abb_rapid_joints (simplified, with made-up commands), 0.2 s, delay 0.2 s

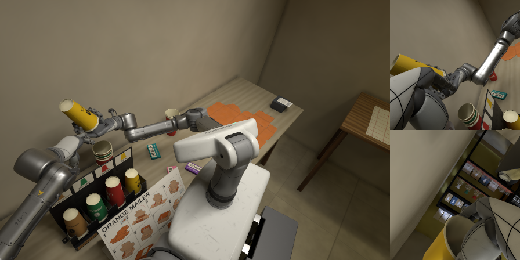R joints 45 50 -61 88 24 51 -130, 684 -121 497, 13 46 88, 11 87 -48, 65, tips 12 11 134, 25 91 135, 6 94 136, -11 90 131. L joints 61 50 -47 128 70 -54 22, 565 -3 453, 8 -31 -95, -39 87 -31, 104, tips 9 10 133, 26 -112 135, 7 -113 135, -10 -44 71. Torso joints 883. Base. Camera 17 325 1164, 28 -67 -69, -87 -48 12
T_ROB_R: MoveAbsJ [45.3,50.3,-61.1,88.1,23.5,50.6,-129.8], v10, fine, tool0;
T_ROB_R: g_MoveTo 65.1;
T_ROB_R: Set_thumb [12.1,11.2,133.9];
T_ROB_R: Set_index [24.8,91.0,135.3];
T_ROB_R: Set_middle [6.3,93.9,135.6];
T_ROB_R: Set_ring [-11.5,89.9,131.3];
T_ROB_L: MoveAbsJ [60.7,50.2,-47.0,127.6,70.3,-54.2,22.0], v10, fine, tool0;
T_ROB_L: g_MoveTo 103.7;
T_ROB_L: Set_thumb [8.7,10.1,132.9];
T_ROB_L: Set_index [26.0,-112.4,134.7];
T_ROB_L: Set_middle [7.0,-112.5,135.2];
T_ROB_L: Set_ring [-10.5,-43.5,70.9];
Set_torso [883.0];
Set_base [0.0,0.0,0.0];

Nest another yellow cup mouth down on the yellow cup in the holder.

T_ROB_R: MoveAbsJ [45.4,52.7,-61.9,93.7,20.8,45.0,-129.6], v150, fine, tool0;
T_ROB_R: g_MoveTo 50.2;
T_ROB_R: Set_thumb [10.1,14.9,133.8];
T_ROB_R: Set_index [25.8,90.0,135.3];
T_ROB_R: Set_middle [6.3,92.3,135.5];
T_ROB_R: Set_ring [-11.2,88.6,131.2];
T_ROB_L: MoveAbsJ [58.3,58.8,-34.1,126.1,78.5,-49.9,32.9], v300, fine, tool0;
T_ROB_L: Set_thumb [8.2,10.4,132.8];
T_ROB_L: Set_index [25.9,-112.4,134.7];
T_ROB_L: Set_middle [7.0,-112.7,135.2];
T_ROB_L: Set_ring [-10.5,-43.5,70.5];
